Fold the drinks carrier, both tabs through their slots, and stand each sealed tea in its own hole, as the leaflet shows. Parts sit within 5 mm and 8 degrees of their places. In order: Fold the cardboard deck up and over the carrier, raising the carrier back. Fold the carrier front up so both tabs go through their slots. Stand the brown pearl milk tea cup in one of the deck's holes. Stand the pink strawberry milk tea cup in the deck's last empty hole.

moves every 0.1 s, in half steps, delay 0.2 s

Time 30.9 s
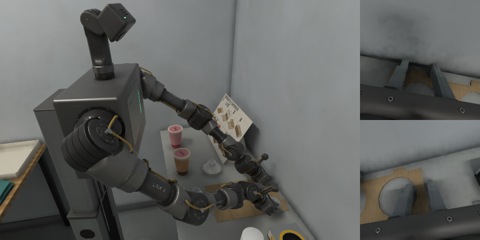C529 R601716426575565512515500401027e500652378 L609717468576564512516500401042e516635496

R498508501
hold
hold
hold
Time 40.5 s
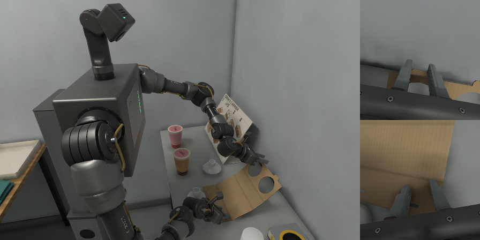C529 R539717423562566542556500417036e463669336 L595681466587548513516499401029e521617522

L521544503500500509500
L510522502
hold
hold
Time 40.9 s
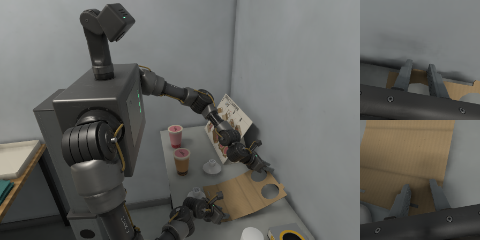C529 R539717423562566542556500417036e463669336 L602694467582556513515500401028e520623515

hold
hold
hold
L503504501
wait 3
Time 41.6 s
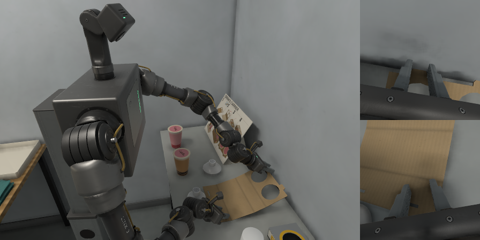C529 R539717423562566542556500417036e463669336 L602695467582556513515500401028e520623515

R501504497
R503496496
R521486497 L505500497
R539476494500498500500 L508500494
R559480493500498500500 L516500488
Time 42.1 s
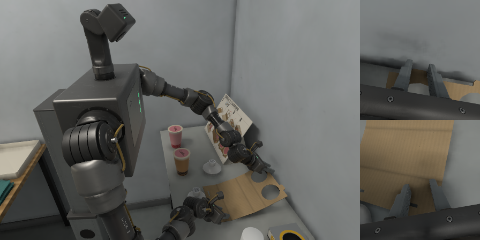C529 R539716423561567542556500417036e463669335 L603695468582556513515500401028e520623515

R570490492e544490512 L522500485
R567498496e538492519 L522500485
R553504498 L514500488
R530512498
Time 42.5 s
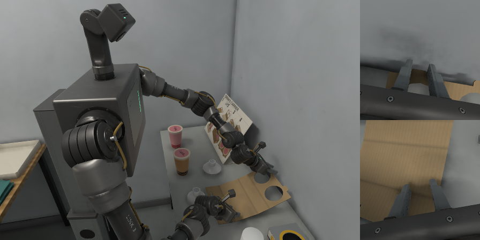C529 R553713421561567542557500418036e472666337 L607695465582556513515500401028e521623510

R511518499 L496502497
R499522498 L491504500500498500500
R497522499 L487506497
R497526499 L490506498
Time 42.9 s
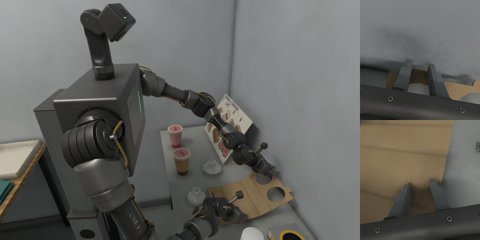C529 R557716421561567542557500418036e475666339 L607695464582556514516500401029e521624509

R496526500 L493504499
R496524497 L497502499500498500500
R496524496
L500504500
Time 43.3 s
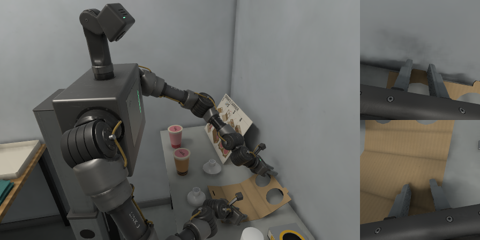C529 R557717422562566543557500418036e475666339 L605696464582556513516500401028e521624509

hold
L499502498
L494494496501500497500
L483482497502500495500
L463464494501498493500
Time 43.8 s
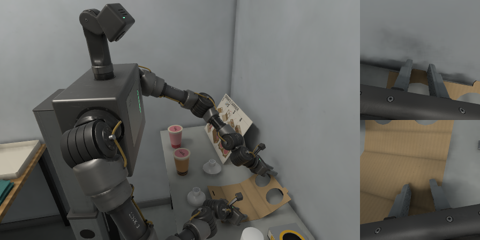C529 R558717422562565543557500418036e475666339 L605695464583555514517500401028e521624509

L446450491503498492500
L428444486501500493500
L414448484501502493500
L403462481
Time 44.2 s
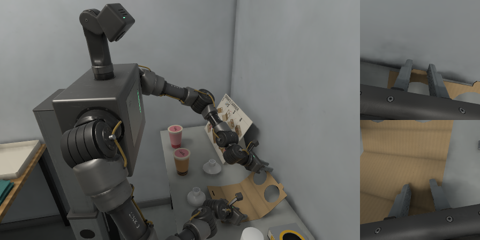C529 R558717422562565543557500418036e475666339 L596687463586549516518500402029e521621514

L396478480
L394498479501500502500
L392516480
L395536483
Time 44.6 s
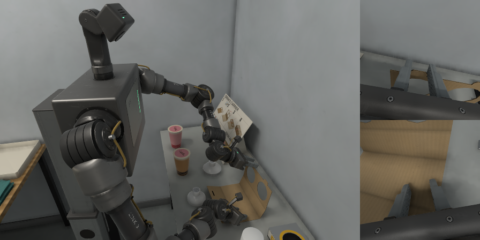C529 R557717422562565543557500418036e475666339 L573678459588546516518500402029e522617519

L405546484
L429544488
L452534493
L477520498
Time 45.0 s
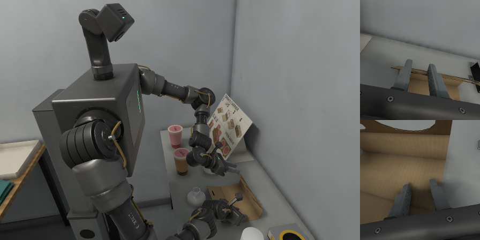C529 R557717421562565543557500418036e475666339 L554684455587546516518500402029e522621512

hold
hold
hold
L512506505
L521508507
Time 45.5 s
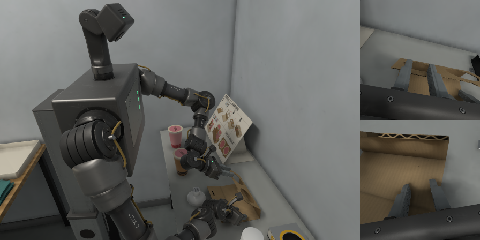C529 R557717422562565543557500418036e475666339 L551686454587546515517500402028e522622510

L538510510
L551514513
L558518514
L554518514500500500500
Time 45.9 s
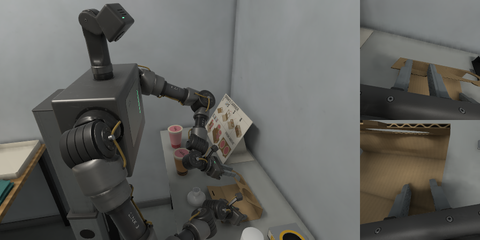C529 R557717422562565543557500418036e475666339 L555687455587547515517500402028e522621512

L536512509
L516508505500500500510
L506504504500500500507
hold
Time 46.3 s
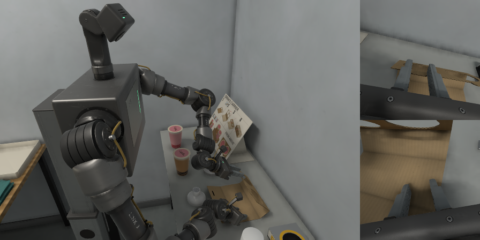C529 R557717422562565543557500418036e475666339 L563689457587547515517499401028e522620512

hold
hold
hold
L504504503
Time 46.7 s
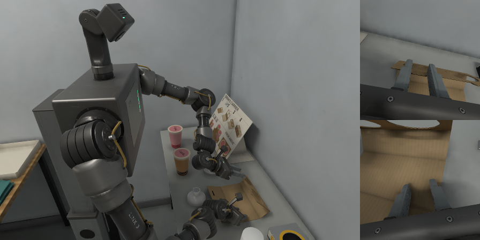C529 R557717422562565543557500418036e475666339 L563689457587547515517499401028e522620512

hold
L502504499501500502503
L496504500
L487508502499498503510
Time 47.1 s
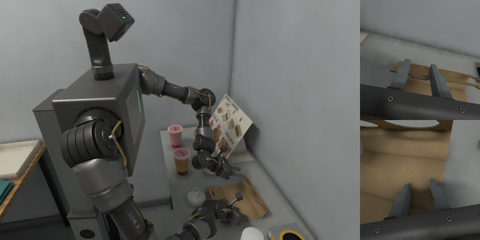C529 R557717422562565543557500418036e475666339 L563690457587547515517499401035e522620512

L474514502500498504500
L464520500499498507503
L462526499500498509500
L467528496498500510500
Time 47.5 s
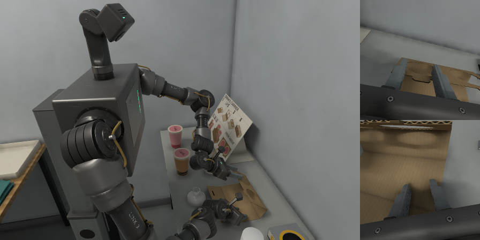C529 R557717422562565543557500418036e475666339 L558692457585550516518500402048e521623513

L476524496499500507500
L485518496498500505500
R494520496 L494510496
R494514496
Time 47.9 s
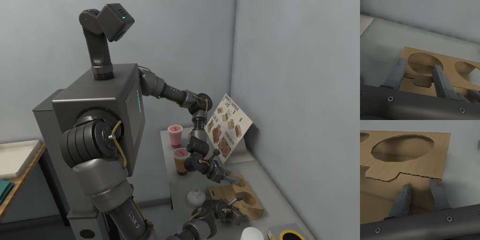C529 R557717422562565543557500418036e475666339 L552696457583554516519500402048e518627514

R489502496496498506500
R481490494499498507509
R460476491504502516500
R441470489508506525519 L498502501501502502500
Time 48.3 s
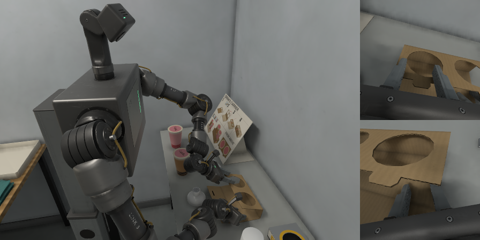C529 R555716421560567543558501418036e474666338 L552697456582554515519500402048e518627514

R437470489509508531500 L497502499499504503500
R447474493511510535510e489504501 L497504499500504504500
R470480499511512537500e507502519 L498506501498506505500
R487486504511510537511e528500533 L498508501498506505500
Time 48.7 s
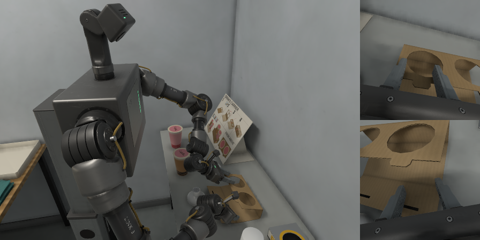C529 R544710419548576545551518416065e471666334 L552697456582556514517500401048e518627515

R496486511511510537500 L500504500498506505500
R499488512511510535511 L497506499501506506500
R499490512511510535500 L497504499501506506500
R500492513510510538509 L497506499498506505500
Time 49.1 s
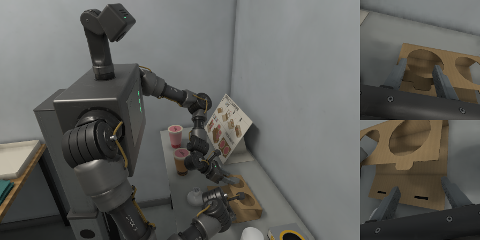C529 R542707420534581548540534415083e475666339 L552698456580559510513500401049e518627517

R502492513509510536500e556476523 L497506499498506505500
R501492511510510533504e554472509 L499506498498508505500
R499494507508508525500e541476497 L497506499500506504500
R500496504505504515500 L497504499500504504500
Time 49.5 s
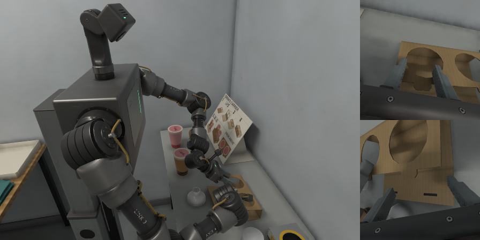C529 R542706423515584553521549416100e488661345 L551699456578562506508500400049e517626519

R499498503502502508500
L500500500499502503500
L500500500
hold
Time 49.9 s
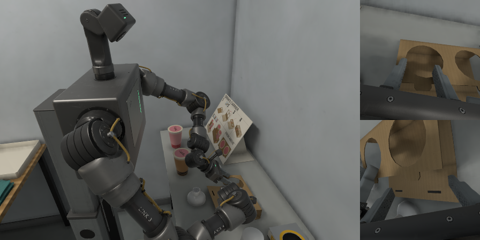C529 R542705423510583554515553416100e491659345 L551700456577564505506500400049e516627521

hold
hold
hold
hold
hold
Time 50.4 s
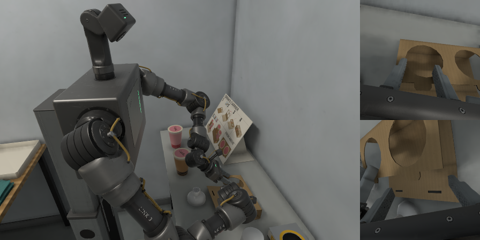C529 R542705423510583554515552416100e491659346 L551700456577564504505500400049e516627521

L498498501
hold
L500500500
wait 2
R500502500e500492496 L499502498e502492495
Re496486496 Le505482488
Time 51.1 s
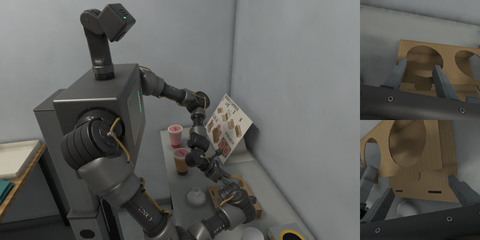C529 R542705423510583554515552416100e491659346 L551699456577564504505500400049e516627521

Re493480499 Le506474486
Re489480501 Le505472484
R500500500e491482500 L498500501e505476487
R500498500e494488501 Le503486492
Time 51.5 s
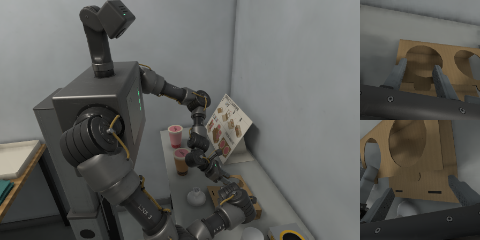C529 R542705424510583554515552416100e491656345 L551699456577564504505500400049e517624519

R500500500
R500500500
hold
hold
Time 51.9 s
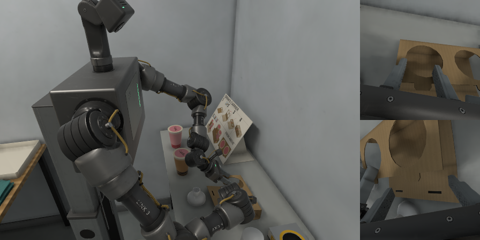C529 R542705423510583554515552416100e489654346 L550700456577564504505500400049e517621517

R507502501 L500502500
R515504504 L500506500499500503500
R527508509 L497512499498500505500
R538512513 L498516501499502507500
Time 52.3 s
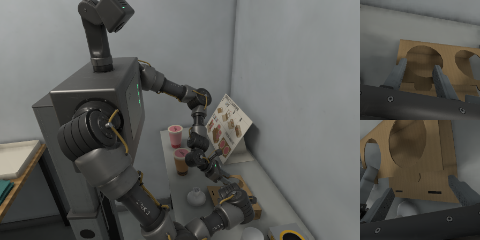C529 R543705424510583554515552416100e490653346 L550700456576564504505500400049e517621518

R546512517501500497500 L498514501501502506500
R547514514 L498512501500500504500
R535512512
R520512508
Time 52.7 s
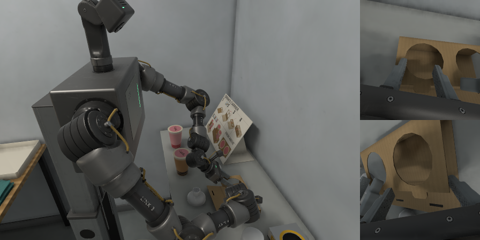C529 R551708427511583554516553416100e496650351 L550703456574568503504500400048e514624519

R507512505 L496496497
R502512504 L488494495501500502492
R499512503 L471494483500500504500
R498516501 L455496467498498510492
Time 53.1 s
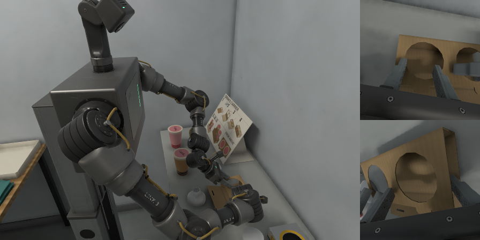C529 R555710428511583554516553416100e498649353 L549703455573568503505500400048e514625520

L439502443499498516492
L429512433499498521500
L429522424498496523492
L434528421497496526500
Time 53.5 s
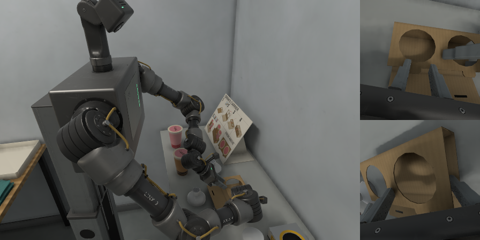C529 R555711428512584554516552416099e498649353 L539702447567574504506500400033e502640517

L441538422498496528492
L452546430497496526500
L471550450498496519493
L491548473500498509500
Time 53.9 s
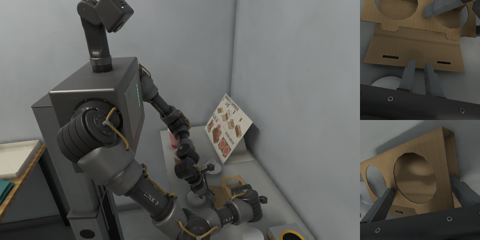C529 R555711428512584553516552416099e498649353 L525709431552586504509500400016e485656503

L509532491499500503496
L522514500
L531504505
L537500506
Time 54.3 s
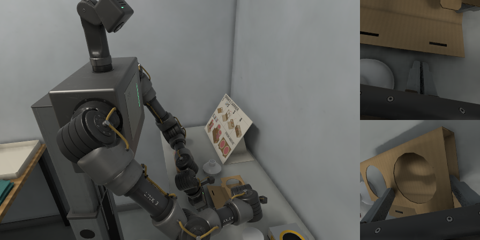C529 R555711428512584554516552416099e498649353 L523717426546589505510500400001e484657498

L534486505500500496500
L529474505501500488497
L531462505502500477500
L529460504503500470500
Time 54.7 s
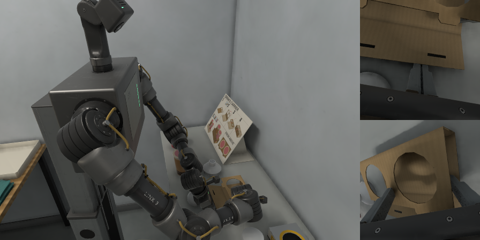C529 R555711428512584553516551416099e498649353 L530715427548588504510500400000e487655499

L531464505504500467500
L532474506505500469500
L529484505503500474500
L521490507502500481500
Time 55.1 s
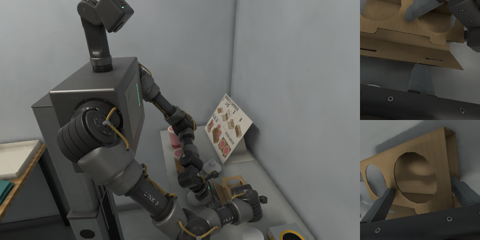C529 R555711428512584553516551416099e498649353 L536708428565576506510500400000e503643498

L511496504
hold
hold
hold
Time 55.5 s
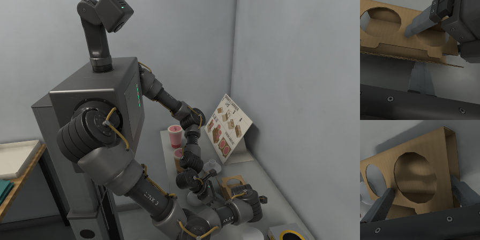C529 R555711428512584553516552416099e498649353 L539706429573568507510500400000e508639496

hold
R499512503504502503500
R501512502504506503500
R501512502503508501500
R501514502503508501500
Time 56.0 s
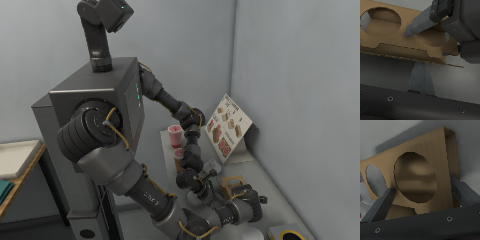C529 R555711428512584553515552416099e498649353 L539706429573568507510500400000e508639496

R501514502503506501500
hold
hold
R498514501504502503500 L505500502
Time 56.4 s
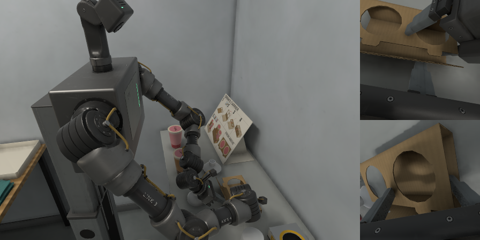C529 R556711428515584553512551415099e497650353 L539706429573568507510500400000e508639496

R498516501 L508500503
R498518501505502502500 L513500503500502500500
R498520501 L514500506500504500500
R498520501505500502500 L516498505
L516500505500502500500
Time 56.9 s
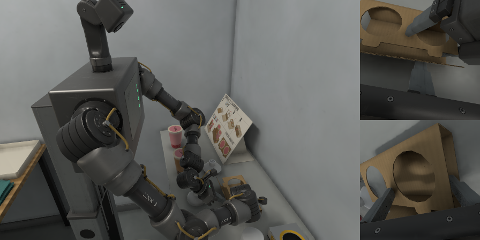C529 R556711428515583553511552415099e496650353 L540706429573568506509500400000e509638497

L517500503
L515502504
L516500501
L516500501
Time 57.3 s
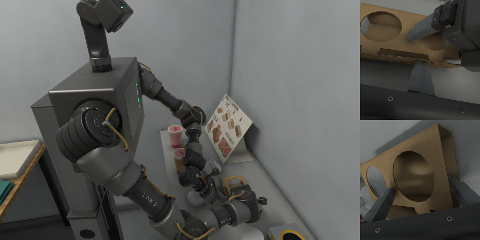C529 R556711428515583553511552415098e496650353 L542705430573568506507500400000e509637498

L516500501
L514502502
L513502503
L510502502
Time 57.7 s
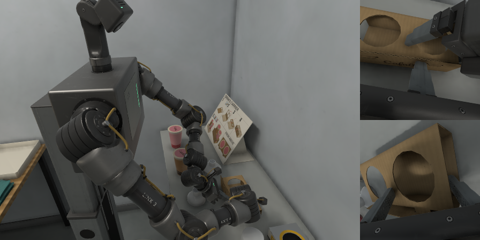C529 R556711428515583553511552415098e497650353 L544705431573568505507500400000e510637498

hold
hold
hold
L507502501
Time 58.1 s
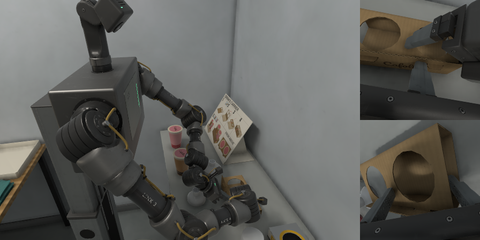C529 R556711428515583553511552415098e497650353 L546705431573568505507500400000e510636499

R496520502504498503500
hold
R496520502505496502500
L508504503
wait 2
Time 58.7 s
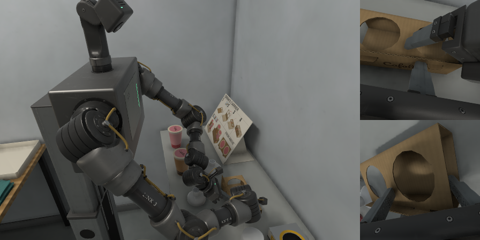C529 R556711428515583554512552416098e497650353 L546705431573568505507500400000e510636499

L507502501
hold
R496516502 L503502501
R496512502 L496500500
R497502499 L482486500
R497488495 L469470500500500500510
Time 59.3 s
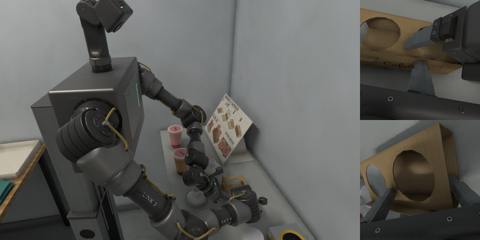C529 R556711428514583554512552416099e497650353 L546705431573568506508500400000e510636499

R499468480503498501500 L464454513500498500508
R501450466502494499500 L468448529500496500518e495498540
R506436457502492499500 L477452558498494501500e496490560
R505430460500492500500 L487464582499492503525e493486577
